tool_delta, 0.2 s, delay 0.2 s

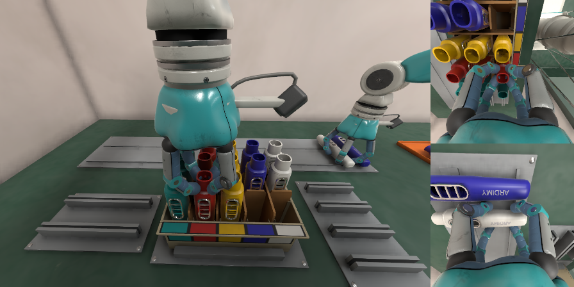R 372 282 357, -1 100 -1, -71 -1 -70, 43, tips 0 -30 123, 27 0 123, 0 27 123, -30 0 123. L -15 155 145, 2 100 2, 69 0 -72, 16, tips 0 16 123, 14 0 123, 0 -14 123, -15 0 123. Base. Head 0 34. Camera 305, 0 56 83, 100 0 0

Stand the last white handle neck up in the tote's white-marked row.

R500500500500500500480t500514495i481500493m500481492r520500493 L500500501500500500485t500483491i474501484m502524486r523501486
